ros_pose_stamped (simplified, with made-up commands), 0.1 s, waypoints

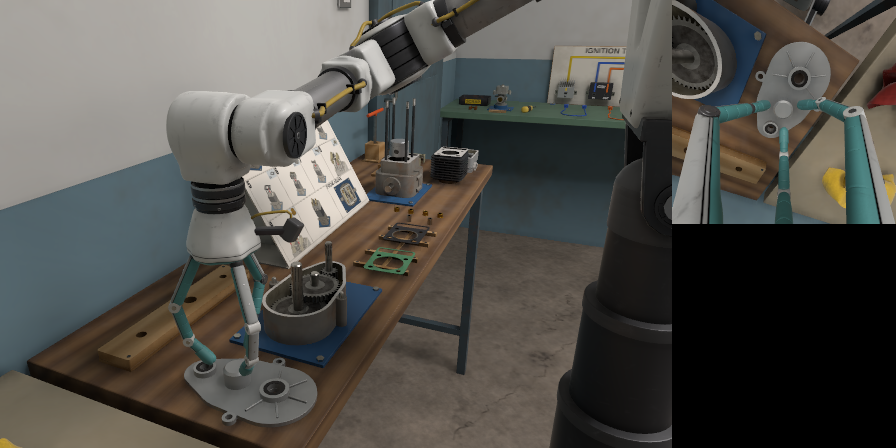R 469 131 49, 0 0 -100, 11 99 0, 47, tips 0 -30 199, 26 15 199, -26 15 199. Base. Camera 151 615 451, 32 -87 -37, -94 -34 -1
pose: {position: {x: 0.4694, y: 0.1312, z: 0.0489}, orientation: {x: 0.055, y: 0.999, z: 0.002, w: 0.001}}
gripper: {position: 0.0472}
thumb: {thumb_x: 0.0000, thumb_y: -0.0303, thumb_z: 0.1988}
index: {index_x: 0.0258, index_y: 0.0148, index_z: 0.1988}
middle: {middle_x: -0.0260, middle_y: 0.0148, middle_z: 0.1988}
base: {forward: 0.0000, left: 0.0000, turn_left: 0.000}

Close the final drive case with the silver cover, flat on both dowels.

pose: {position: {x: 0.4683, y: 0.1303, z: 0.0304}, orientation: {x: 0.056, y: 0.998, z: 0.003, w: 0.000}}
gripper: {position: 0.0395}
thumb: {thumb_x: 0.0000, thumb_y: -0.0269, thumb_z: 0.1992}
index: {index_x: 0.0225, index_y: 0.0129, index_z: 0.1991}
middle: {middle_x: -0.0226, middle_y: 0.0133, middle_z: 0.1991}
base: {forward: -0.0002, left: 0.0001, turn_left: 0.000}
